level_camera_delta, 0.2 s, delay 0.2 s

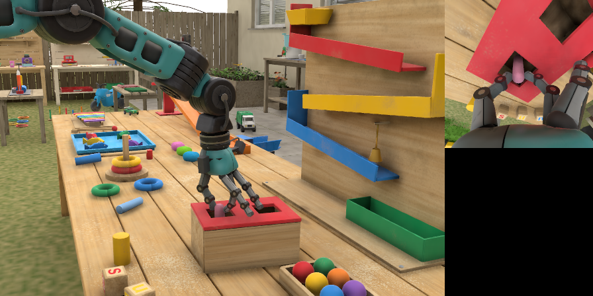R -4 332 912, 7 100 3, 83 -5 -55, 17, tips 0 -18 122, 19 81 112, 0 14 123, -19 81 112. Camera 446, 0 23 97, 100 0 0

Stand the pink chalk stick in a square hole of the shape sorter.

R500505500500500500496t500502499i500501499m500498499r500501499
